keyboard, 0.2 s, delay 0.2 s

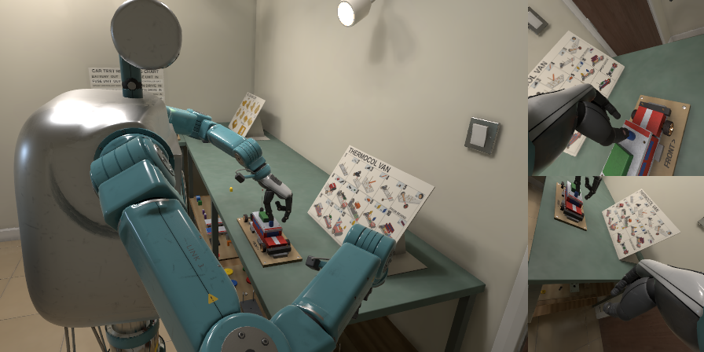R 205 487 572, 0 100 0, 44 0 90, 8, tips 16 30 124, 15 63 125, 7 44 75. L 61 498 976, 0 100 0, -98 0 20, 12, tips 15 -28 124, 15 -67 126, 6 -43 74. Base. Camera 600, 1 35 94, 100 -4 0

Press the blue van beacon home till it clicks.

R> x1 L> d6 r21 w20 i1 q4 z4 thumb 0 1 0 index 0 -1 0
